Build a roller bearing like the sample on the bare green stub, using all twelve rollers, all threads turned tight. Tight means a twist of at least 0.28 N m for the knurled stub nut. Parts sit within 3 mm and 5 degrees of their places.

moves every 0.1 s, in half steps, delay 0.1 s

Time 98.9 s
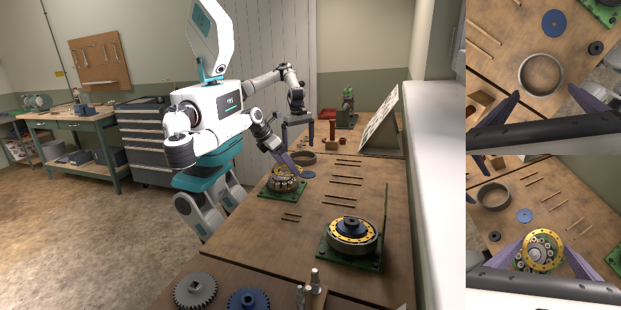C521 R539616491548586515531499405109e455564427 L567627568500600499404500472128e566541641

R481500512
L501500502
R500500500
L500500500
hold
hold
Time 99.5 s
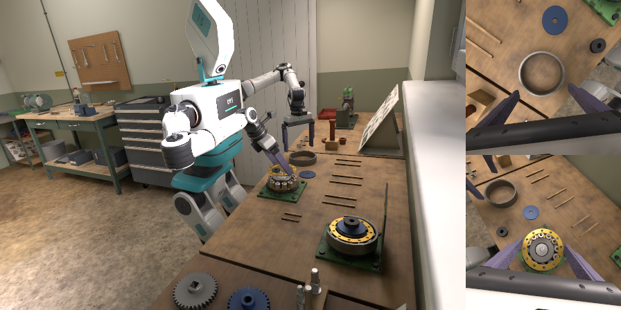C521 R536616493547587516532500405109e453564427 L568627569500600500404500472128e566541641

hold
R498516501 L500514500
R498530501499498498500 L498530501
R500530500 L498538501
R500522500 L500538500
R499516498 L500538500
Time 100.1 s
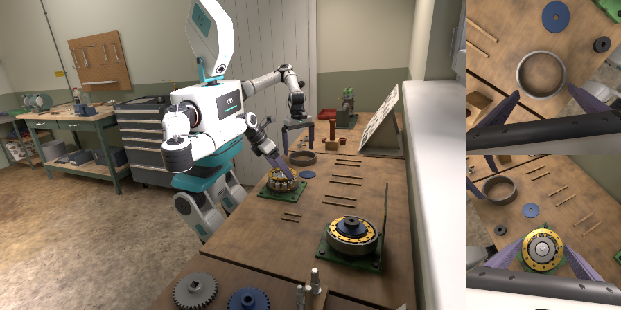C521 R535621493547587516533500406109e453566427 L567633568500600500404500472128e567543640

R500512500 L500536500
R500510500 L503524494
R500510500 L503510489
L503502485
L502500487
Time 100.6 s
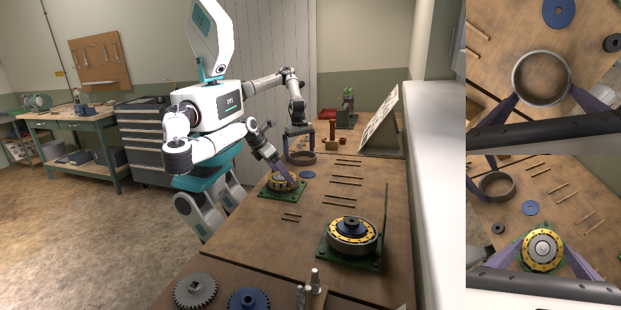C521 R535625493547587516533500406109e452568427 L568640567500600500404500472128e569546638

L503500492
L502500495500500500500
hold
hold
R502502499500500500510 L502500499500500500490
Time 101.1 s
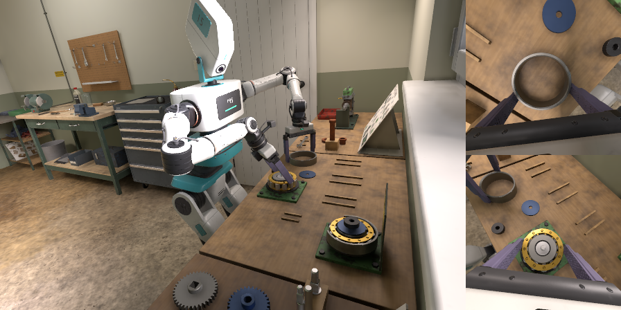C521 R535625493547587517533500406109e452568427 L568640566500600500404500472128e570546636

L502500499500500500490
L502500499500500500490
hold
hold
hold
R498480501 L500492500
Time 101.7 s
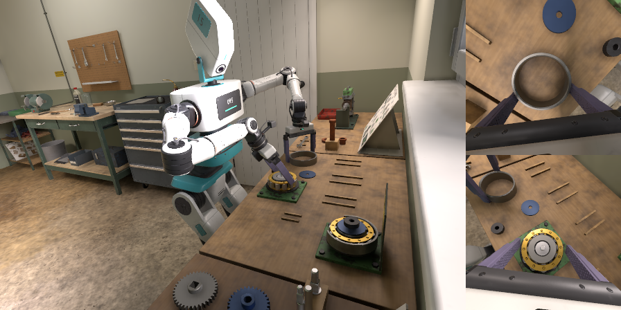C521 R536625493547587517533500406119e452568427 L568640566500600500404500472128e570546636

R497462495 L500484500
R484456465 L499478498e496484502
R467462432 L499478498
R456476406 L499480498
R452490394
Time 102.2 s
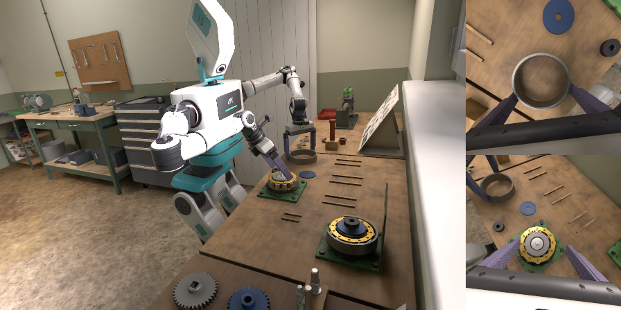C521 R532617486547587516533500406119e443563426 L568637566500600501404500472128e569544636

R449496389 L500492500497500499500
R448494387
R450496395
R456496406
R468498429
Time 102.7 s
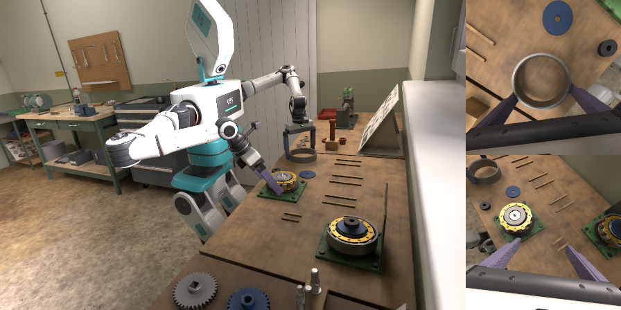C521 R518615457547586517533500406119e413559430 L568636566500600500404500472128e569543636

R479500455
R489500479
R496500493
hold
hold
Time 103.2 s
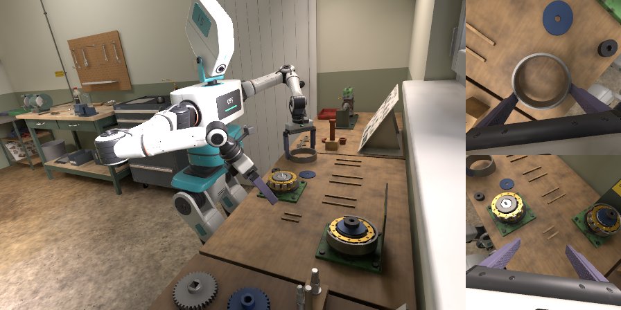C521 R513614445547587517533500406119e406557433 L568636566500600500404500472128e569543636

L499482498
L498464496
L492452484
L483452468
L471460445
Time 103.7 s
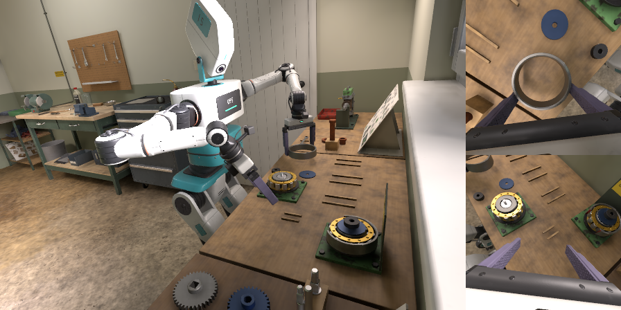C521 R513614446547587516533500406119e406557433 L567629563500600500404500472128e568541636

L461472430
L457478421e512476415
L457478421e507476413
L459476420e501480416
L457476421e498484418
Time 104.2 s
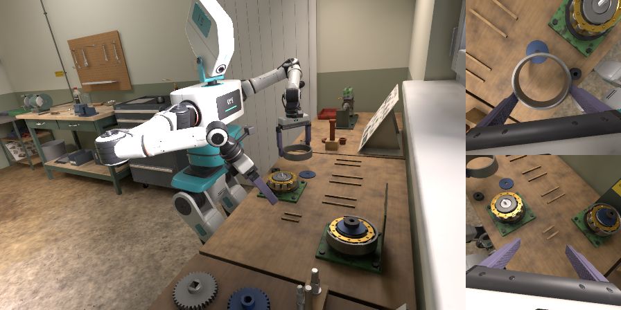C521 R513614445547587516533500406119e406558433 L556623544500600501404500472128e572535616

L457478421e493486418
L457478421e489488418
L457482421e484494418
L458484418e478492419
L456488419
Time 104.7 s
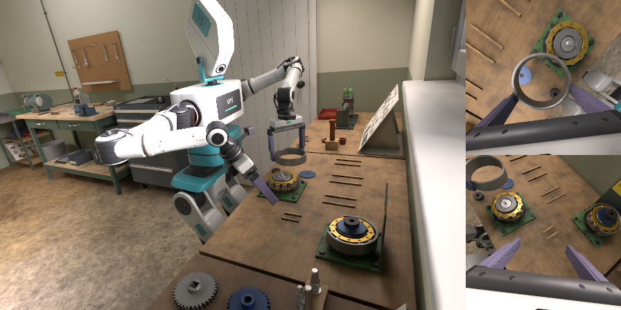C521 R513614445547587516533500406119e406557433 L544618522500600501404500472128e569532593

L456490419
L459494425
L465494433
L473496449
L482496466
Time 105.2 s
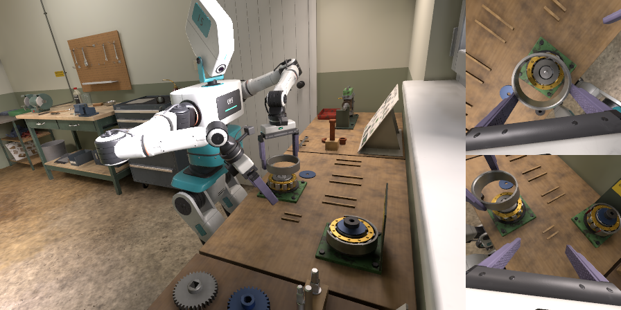C521 R513614445547587516533500406119e406558433 L533617502500600501404500472128e561533572

L492496484
hold
hold
hold
hold
hold
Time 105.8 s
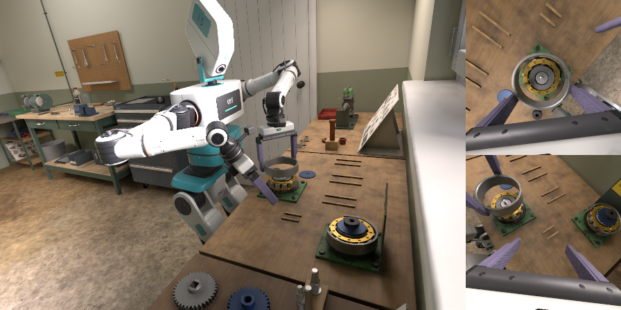C521 R513614445547587517533500406119e406558433 L532617499500600500404500472128e559533568

hold
L502512499
L502526499
L501530502
L500522500497502499500
L499512498
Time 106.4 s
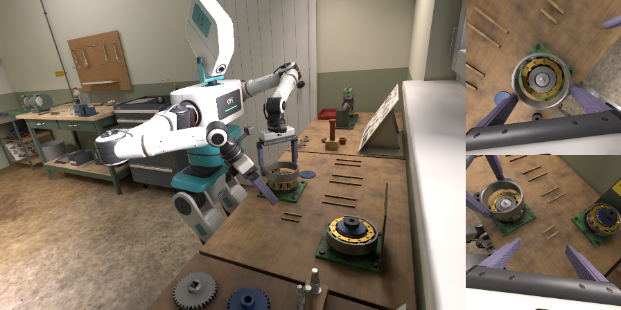C521 R513614445547587517533500406119e406558433 L532623499500600500404500472128e559536567

L500508500
L500506500
L500506500
L499506498
L500506500
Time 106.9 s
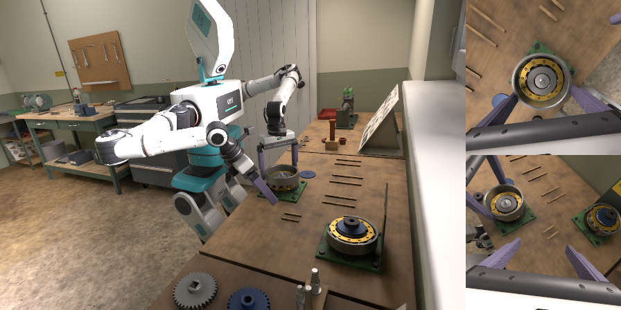C521 R513614445547587517533500406119e406558433 L532626499500600500404500473128e560538566

L500502500
L500498500
hold
hold
L500510500
L500522500
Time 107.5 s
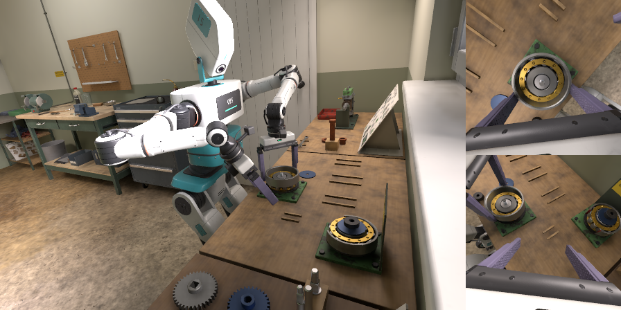C521 R513614445547587517533500406119e406558433 L532628499500600500404500473128e560539566

L500522500
L499512498
L500504500
L500502500500500500510
hold
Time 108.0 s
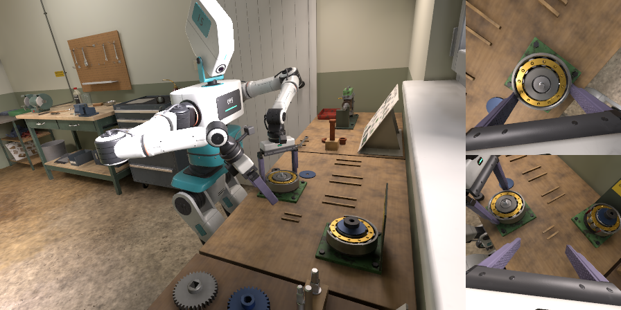C521 R513614445547587517533500406119e406558433 L532633499500600500404500473128e560541565

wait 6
L500502500
hold
hold
L497502508
L495500516
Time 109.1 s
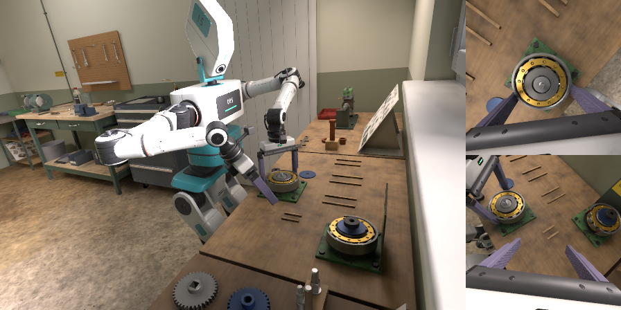C521 R513614445547587516533500406119e406558433 L532633499500600500404500473128e560541565

L496484518
L498464513
L505440509
L517426511
L552444527497500499500e519468553
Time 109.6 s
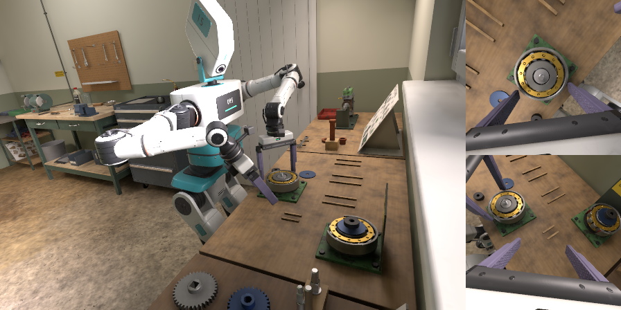C521 R513614445547587517533500406119e406558433 L531626503500600499404500473128e561537569

L586474543493500499461e533482580
L603496555492498497500
L604510557492498497500
L593526549492500497500
L579542540495500498500
